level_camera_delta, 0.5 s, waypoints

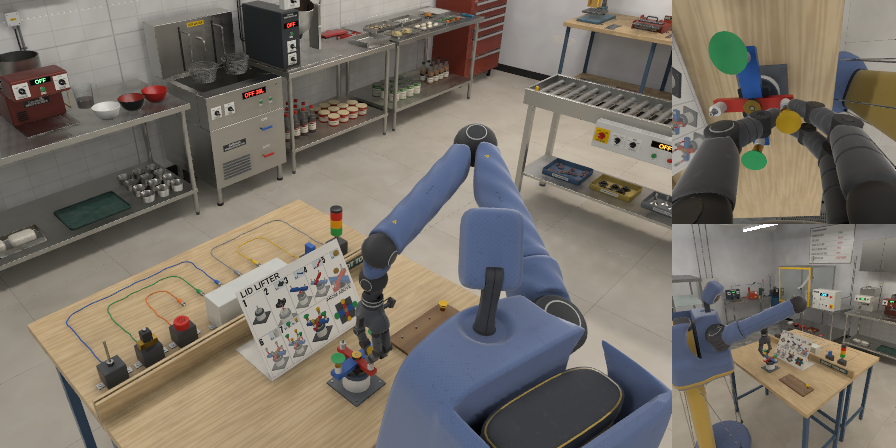R 90 1199 1217, 0 100 0, 60 0 -80, 3, tips 0 -14 176, 15 14 178, -15 10 178. Base. Camera 1372, 0 53 85, 100 1 0

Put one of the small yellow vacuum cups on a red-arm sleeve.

R498505502496500495497t500509497i500491497m500494498 B500500500
